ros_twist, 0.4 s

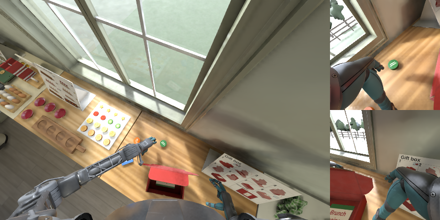R 12 -253 221, 18 51 -84, 94 -34 0, 96, tips 15 -12 123, 24 106 124, 6 106 125, -10 41 66. L 251 117 96, -17 3 -98, -72 68 14, 96, tips 15 17 120, 21 -110 123, 4 -111 122, -13 -111 119. Base. Head 0 69. Camera 216 0 964, 36 0 -93, 0 -100 0

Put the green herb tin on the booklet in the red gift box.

right_twist: {linear: {x: 0.000, y: 0.000, z: 0.000}, angular: {x: 0.00, y: 0.00, z: 0.00}}
right_gripper: {position: 0.096}
right_thumb: {thumb_x: 0.000, thumb_y: 0.000, thumb_z: 0.000}
right_index: {index_x: 0.000, index_y: 0.000, index_z: 0.000}
right_middle: {middle_x: 0.000, middle_y: 0.000, middle_z: 0.000}
right_ring: {ring_x: 0.000, ring_y: 0.000, ring_z: 0.000}
left_twist: {linear: {x: 0.086, y: -0.234, z: -0.048}, angular: {x: -0.06, y: -0.37, z: -0.13}}
left_gripper: {position: 0.096}
left_thumb: {thumb_x: 0.000, thumb_y: 0.000, thumb_z: 0.000}
left_index: {index_x: 0.000, index_y: 0.000, index_z: 0.000}
left_middle: {middle_x: 0.000, middle_y: 0.000, middle_z: 0.000}
left_ring: {ring_x: 0.000, ring_y: 0.000, ring_z: 0.000}
cmd_vel: {linear: {x: 0.000, y: 0.000}, angular: {z: 0.000}}
head: {pan: 0.00, tilt: 0.00}
